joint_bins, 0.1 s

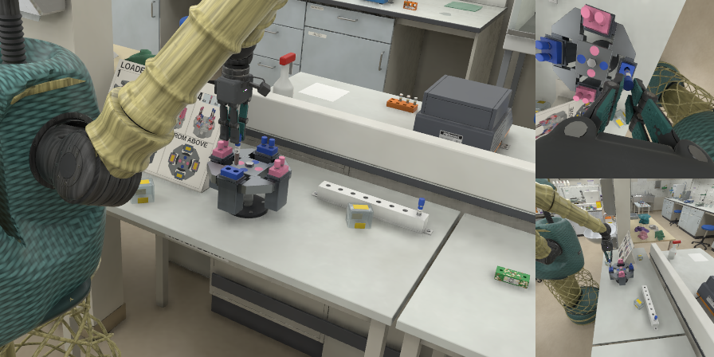R joints 156 28 33 131 132 52 136, 523 -125 250, 0 0 -100, -98 -21 0, 15. Torso joints 591. Base. Camera -518 -1110 881, 68 56 -46, 66 -74 7

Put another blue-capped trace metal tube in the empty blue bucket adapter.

127 127 128 127 127 127 128 22 128 128 128 128
